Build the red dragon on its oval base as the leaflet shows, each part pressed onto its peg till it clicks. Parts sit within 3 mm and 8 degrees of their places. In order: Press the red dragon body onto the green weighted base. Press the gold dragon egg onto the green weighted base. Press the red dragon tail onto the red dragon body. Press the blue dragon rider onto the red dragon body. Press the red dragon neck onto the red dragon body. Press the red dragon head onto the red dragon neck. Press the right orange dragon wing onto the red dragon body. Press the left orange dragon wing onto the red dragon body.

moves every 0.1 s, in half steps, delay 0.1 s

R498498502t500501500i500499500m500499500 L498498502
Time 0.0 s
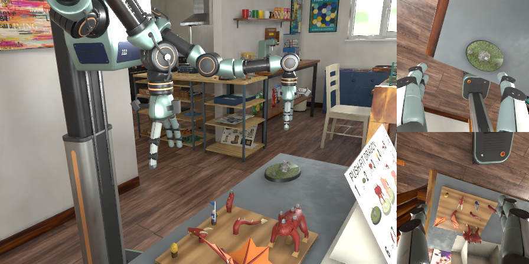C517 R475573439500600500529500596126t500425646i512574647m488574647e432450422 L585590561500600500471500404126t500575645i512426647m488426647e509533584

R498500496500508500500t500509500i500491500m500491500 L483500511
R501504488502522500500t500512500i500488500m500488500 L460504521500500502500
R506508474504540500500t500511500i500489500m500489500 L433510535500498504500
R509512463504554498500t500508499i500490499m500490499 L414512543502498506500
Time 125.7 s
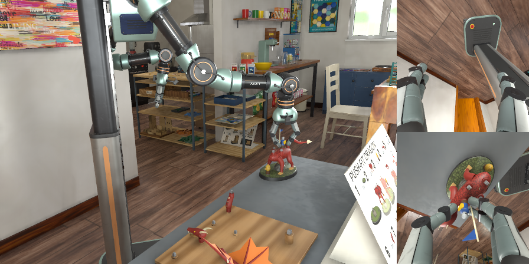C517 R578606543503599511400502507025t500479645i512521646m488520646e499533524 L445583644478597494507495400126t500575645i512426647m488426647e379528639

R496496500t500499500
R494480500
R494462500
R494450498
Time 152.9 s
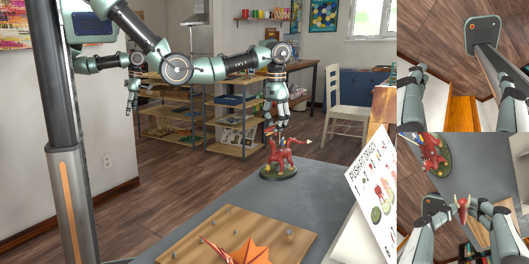C517 R559577501501600500550500413015t500483645i512516646m488515647e480527487 L418583607478597494507495400126t500575645i512426647m488426647e352528601

hold
B500500505
B500501519
B501502537
B501503549
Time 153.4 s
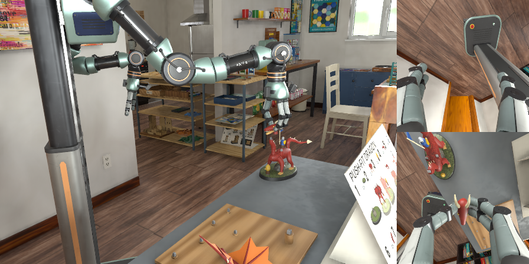C517 R561577510501600500555500416015t500483645i512516646m488515647e483527493 L414583608478597493513495401126t500575645i512426647m488426647e349528599

B501503549
R498498502 B501503541
B501501523
hold
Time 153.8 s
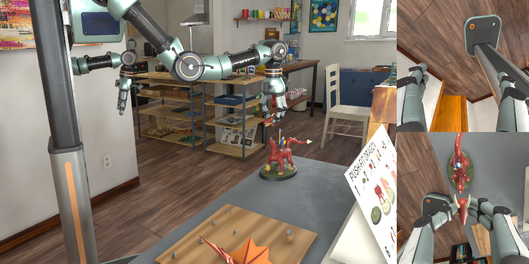C517 R563577532501600500564499423015t500483645i512516646m488515647e488527504 L406583611479597490524495403126t500575645i512426647m488426647e342528594

hold
hold
hold
Rt500520491i500484493
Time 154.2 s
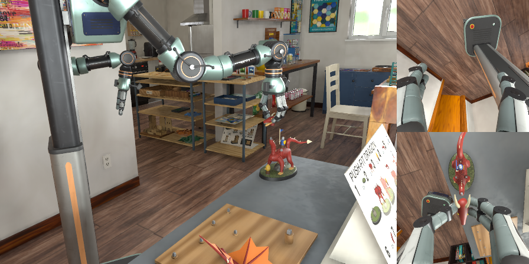C517 R563578530501600500564500423015t500483645i512516646m488515647e488527504 L406583610479597490524495403126t500575645i512426647m488426647e342528594

hold
hold
hold
R498500498
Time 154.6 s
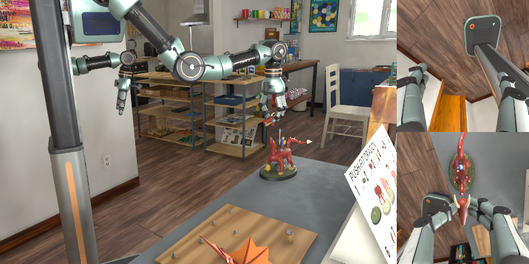C517 R563577531501600500564499423015t500483645i512515646m488515647e488527504 L406583610479597490524495403126t500575645i512426647m488426647e342528594

R498516498504496504500
R496532500507494509500
R498534500505494506500
R498532500504496502500
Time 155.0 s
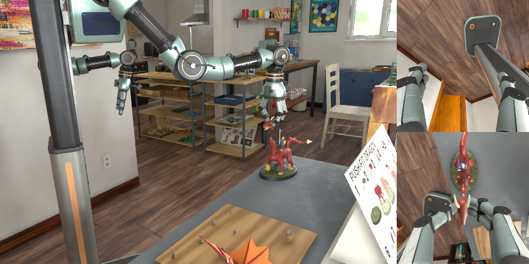C517 R563583531496600503567505426015t500483645i512515646m488515647e489526503 L406583610479597490524495403126t500575645i512426647m488426647e342528594

R498520500
R496512498500500500500
hold
hold
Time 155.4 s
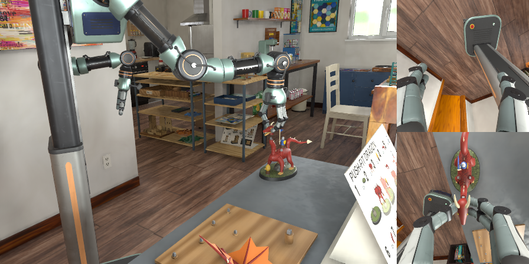C517 R563587531496600504567505426015t500483645i512515646m488515647e490526503 L406583610479597490524495403126t500575645i512426647m488426647e342528594

hold
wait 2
R500500500
R500504502
R498506500
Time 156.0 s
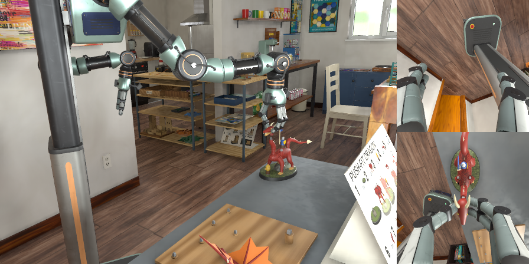C517 R563587531496600504567505426015t500483645i512515646m488515647e490526503 L406583610479597490524495403126t500575645i512426647m488426647e342528594

R498506500
R498506498
R498506500
R498508500
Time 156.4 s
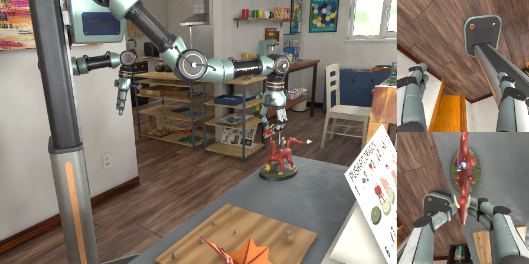C517 R563589531496600504567505426015t500483645i512515646m488515647e490526503 L406583610479597490524495403126t500575645i512426647m488426647e342528594

R498506500
hold
hold
R498502498
R498506500
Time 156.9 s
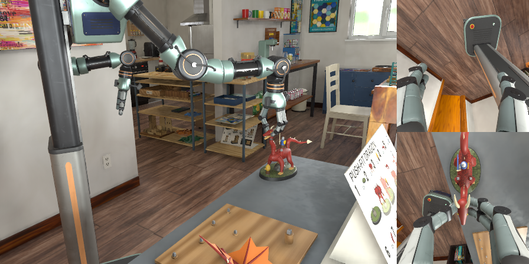C517 R563590531496600504567505426015t500483645i512515646m488515647e490526504 L406583610479597490524495403126t500575645i512426647m488426647e342528594

R498510500
R500508500
R498506500
hold
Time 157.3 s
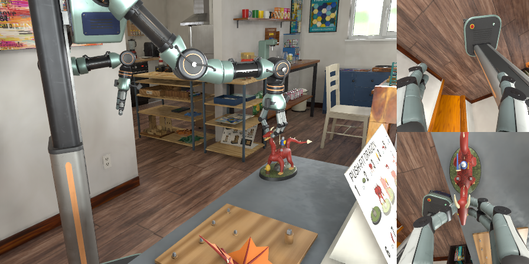C517 R563592531496600504567505426015t500483645i512515646m488515647e490525504 L406583610479597490524495403126t500575645i512426647m488426647e342528594

hold
R498502498
R498500498
R498498500
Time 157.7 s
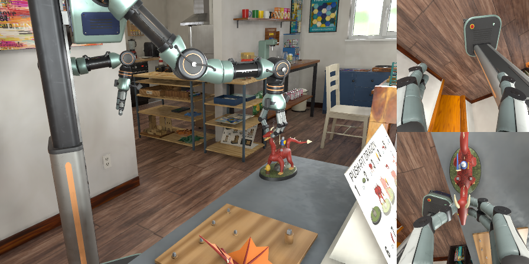C517 R563592531496600504567506426015t500483645i512515646m488515647e490526504 L406583610479597490524495403126t500575645i512426647m488426647e342528594

R498496500
R498494500
hold
hold
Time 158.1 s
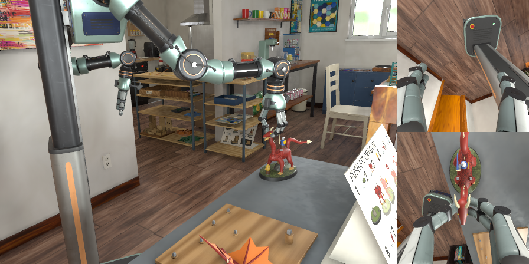C517 R563591531496600504567506426015t500483645i512515646m488515647e490526504 L406583610479597490524495403126t500575645i512426647m488426647e342528594

Rt500511496i500492497m500491497
Rt500501500i500499500m500499500
Rt500499500i500501500m500501500
Rt500497500i500502500m500502500
Rt500497499i500503499m500503499
Rt500493500i500508500m500509500
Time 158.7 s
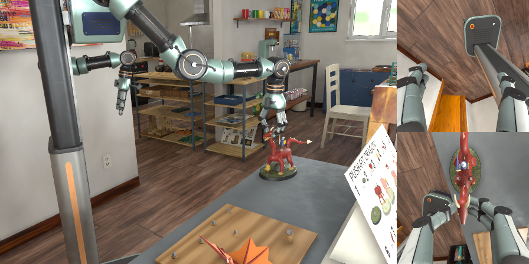C517 R563591531496600504567505426021t500480645i512518646m488518647e490526504 L406583610479597490524495403126t500575645i512426647m488426647e342528594

Ri500507501m500508500
R498500498t500496500i500505501
hold
hold
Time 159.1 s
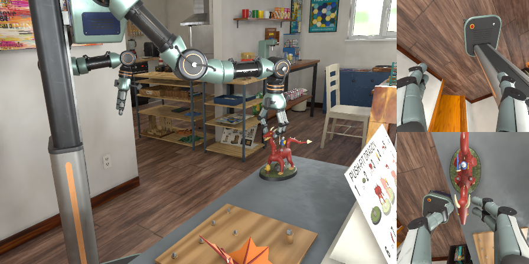C517 R563591531496600504567505426034t500474645i512524647m488525647e490526504 L406583610479597490524495403126t500575645i512426647m488426647e342528594

R498488500i500501500
R498472498
R500462498
R500460498
